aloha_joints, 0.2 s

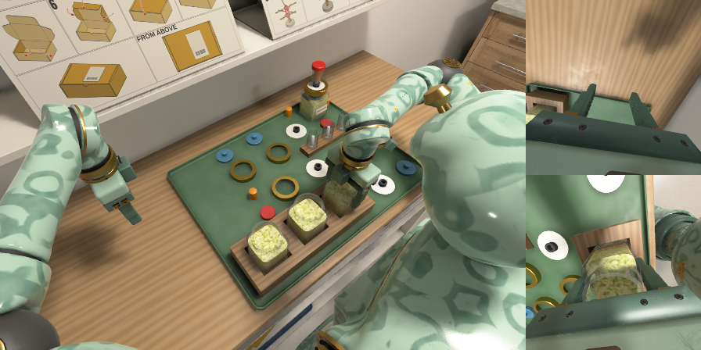R joints 101 35 -83 135 -124 117 -30, 343 -110 89, 1 0 -100, -100 0 -1, 76. L joints 132 47 -114 84 -106 112 -94, 553 319 179, 0 1 -100, 100 -1 0, 60. Torso joints 264. Base. Camera 135 260 662, 51 -34 -79, -59 -80 -4
[2.295, 0.812, -1.997, 1.460, -1.856, 1.948, -1.638, 0.54, 1.770, 0.615, -1.444, 2.348, -2.166, 2.041, -0.515, 0.69, 0.264, 0.000, 0.000, 0.000]

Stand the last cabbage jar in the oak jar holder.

[2.297, 0.815, -1.997, 1.464, -1.856, 1.948, -1.637, 0.54, 1.760, 0.615, -1.447, 2.348, -2.164, 2.035, -0.514, 0.60, 0.264, 0.000, 0.000, 0.000]
